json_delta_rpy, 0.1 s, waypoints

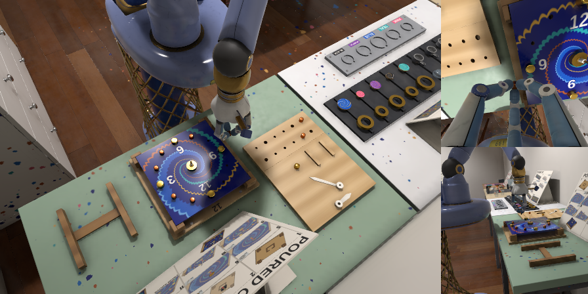R 391 -38 86, 1 1 -100, -67 -74 -1, 7, tips 0 -11 146, 10 6 146, -10 6 146. Base. Camera 721 -294 715, -41 29 -86, 55 83 1

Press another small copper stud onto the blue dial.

{"arm": {"position": {"x": -22.1, "y": -36.6, "z": -4.0}, "rotation": {"roll": -0.2, "pitch": 0.2, "yaw": 0.0}, "grip": 0.00, "thumb": {"thumb_x": 0.0, "thumb_y": 6.1, "thumb_z": -2.8}, "index": {"index_x": -8.7, "index_y": -5.0, "index_z": -4.9}, "middle": {"middle_x": 9.2, "middle_y": -5.9, "middle_z": -5.3}}, "base": {"forward": -0.5, "left": 0.7, "turn_left": 0.0}}
